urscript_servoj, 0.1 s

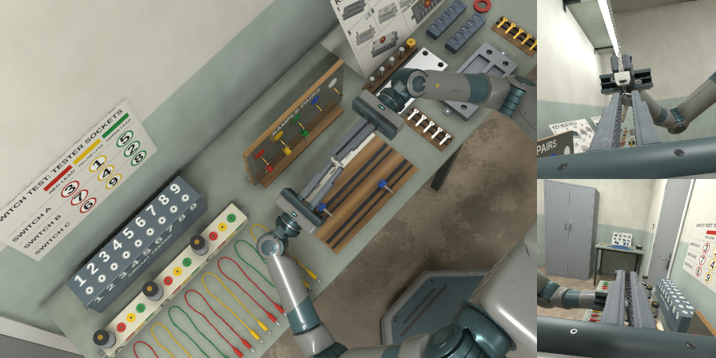R joints 47 30 -42 109 -66 45 134, 568 50 354, 0 100 0, 100 0 0, 6. L joints 24 25 -21 97 142 -62 -81, 567 64 292, 0 -90 44, -100 0 0, 16. Torso joints 748. Base. Camera 185 508 1813, 30 -19 -94, -71 -70 -8
servoj([0.8273, 0.5273, -0.7263, 1.9048, -1.1496, 0.7836, 2.3444]) # right
rq_move(243) # right
servoj([0.4148, 0.4306, -0.3653, 1.6856, 2.4816, -1.0760, -1.4176]) # left
rq_move(223) # left
set_torso([0.748])
set_base([0.000, 0.000, 0.0000])

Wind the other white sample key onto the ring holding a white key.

rq_move(255) # right
servoj([0.5162, 0.5865, -0.4539, 1.7785, 2.3451, -1.0073, -1.2371]) # left
set_base([0.000, 0.000, 0.0003])
